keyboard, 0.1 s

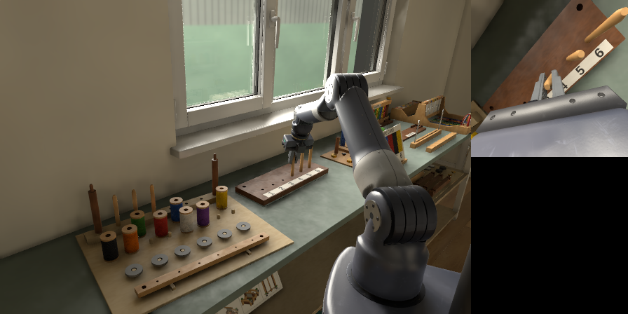R 238 550 1305, -8 94 34, 97 0 23, 12. Base. Camera 649, 0 38 92, 100 -1 0

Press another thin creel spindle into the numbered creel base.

> f1 z15
